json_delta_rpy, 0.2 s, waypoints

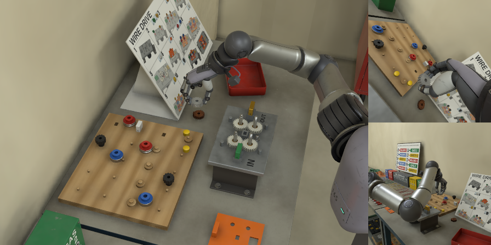R 371 -400 160, 2 7 -100, 96 -27 0, 26, tips 13 20 104, 20 58 105, 6 58 105, -8 36 47. Base. Camera 575 604 1075, -12 -71 -70, -99 16 1

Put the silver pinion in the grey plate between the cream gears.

{"arm": {"position": {"x": -42.9, "y": 2.2, "z": 14.4}, "rotation": {"roll": -3.4, "pitch": 1.1, "yaw": -4.5}, "grip": 0.14, "thumb": {"thumb_x": 1.0, "thumb_y": 13.2, "thumb_z": -3.1}, "index": {"index_x": -1.0, "index_y": -6.1, "index_z": -1.4}, "middle": {"middle_x": -0.3, "middle_y": -6.4, "middle_z": -2.0}, "ring": {"ring_x": 0.0, "ring_y": -0.4, "ring_z": 0.4}}, "base": {"forward": -0.1, "left": 0.1, "turn_left": 0.0}}
